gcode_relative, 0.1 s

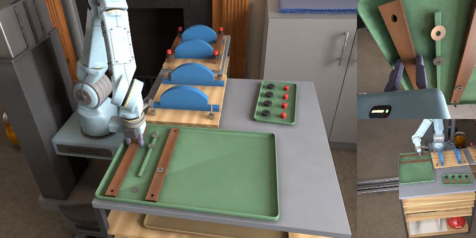R 314 -237 18, -1 14 -99, 100 1 -1, 27. Base. Camera 638 -971 654, -21 79 -58, 98 21 -6

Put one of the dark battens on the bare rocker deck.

G91 G1 X0.0 Y0.1 Z12.0 A0.0 B0.0 C0.0 S0.3
